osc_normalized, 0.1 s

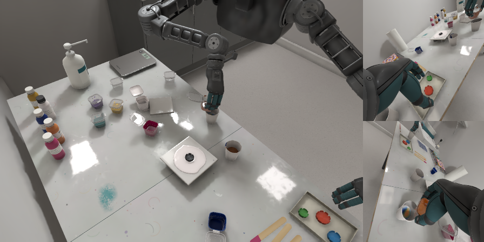R 441 106 116, 13 -13 -98, 70 71 0, 44, tips 16 15 125, 21 73 125, 4 75 125, -12 73 122. L 504 642 122, -8 -12 -99, -78 62 -1, 66, tips 15 -6 125, 21 -87 125, 4 -88 125, -12 -88 122. Base. Camera 1065 478 787, -51 -44 -74, -65 76 0

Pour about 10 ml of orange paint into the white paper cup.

[0.004, 0.001, 0.001, 0.022, 0.010, 0.002, 0.39, 0.000, 0.000, 0.000, 0.000, 0.000, 0.000, 0.000, 0.000, 0.000, 0.000, 0.000, 0.000, 0.000, 0.000, 0.000, 0.000, 0.000, 0.000, -0.39, 0.000, 0.000, 0.000, 0.000, 0.000, 0.000, 0.000, 0.000, 0.000, 0.000, 0.000, 0.000, 0.000, 0.000, 0.000]
